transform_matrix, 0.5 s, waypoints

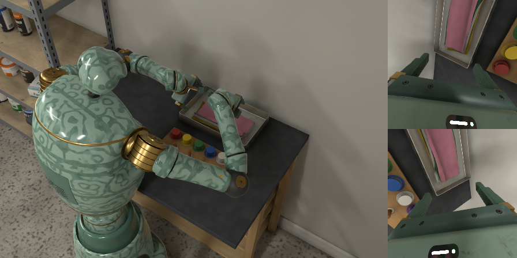R 519 -264 187, 56 7 -82, 82 9 57, 107. L 494 -65 186, 57 6 -82, -82 -8 -57, 107. Base. Camera -462 -911 1413, 50 44 -75, 66 -75 0
right matrix: -0.109 0.818 0.565 0.519 0.994 0.088 0.065 -0.264 0.004 0.569 -0.823 0.187; gripper: 0.107
left matrix: 0.099 -0.818 0.567 0.494 -0.995 -0.083 0.055 -0.065 0.002 -0.570 -0.822 0.186; gripper: 0.107
base: 0.000 0.000 0.000

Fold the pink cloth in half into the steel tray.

right matrix: -0.106 0.814 0.571 0.513 0.994 0.088 0.059 -0.264 -0.003 0.574 -0.819 0.211; gripper: 0.110
left matrix: 0.101 -0.819 0.564 0.488 -0.995 -0.084 0.056 -0.065 0.001 -0.567 -0.824 0.209; gripper: 0.110
